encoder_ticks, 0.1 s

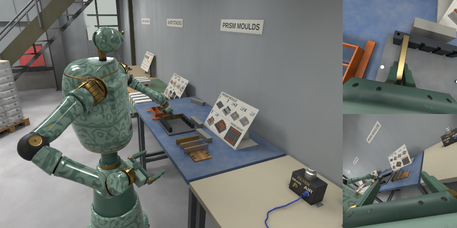R joints -54 65 20 108 -19 58 -121, 313 -349 240, 60 80 -7, 72 -58 -39, 110. L joints -21 66 -6 95 44 -43 -117, 365 564 54, 50 23 -83, 42 -91 0, 14. Torso joints 473. Base. Camera 432 -1158 807, -4 92 -39, 100 5 0
1431,2790,2273,3272,1833,2703,668,110,1807,2795,1974,3126,2550,1556,719,14,473,0,0,2048

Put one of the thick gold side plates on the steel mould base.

1432,2790,2272,3270,1833,2705,667,110,1812,2788,1969,3122,2544,1561,717,0,473,0,0,2048
